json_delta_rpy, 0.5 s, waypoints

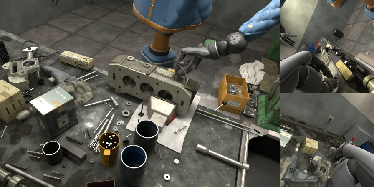R 524 79 367, 0 0 -100, 100 0 0, 96, tips 17 -13 122, 29 106 123, 6 107 125, -18 107 121. L 218 426 181, 45 -1 -89, -39 90 -21, 0, tips 15 -35 123, 25 -59 125, 6 -44 67, -13 -40 59. Camera 712 892 647, -42 -61 -68, -87 49 9

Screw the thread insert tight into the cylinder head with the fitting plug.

{"right": {"position": {"x": 0.0, "y": 0.5, "z": -0.3}}, "left": {"position": {"x": 0.8, "y": 0.9, "z": 0.8}, "rotation": {"roll": -0.3, "pitch": -0.1, "yaw": -11.5}, "grip": 0.01, "thumb": {"thumb_x": 6.6, "thumb_y": -33.3, "thumb_z": -16.9}, "index": {"index_x": -3.0, "index_y": 37.1, "index_z": -22.2}, "middle": {"middle_x": 0.0, "middle_y": -1.0, "middle_z": -3.3}, "ring": {"ring_x": -0.1, "ring_y": -1.7, "ring_z": -1.9}}}
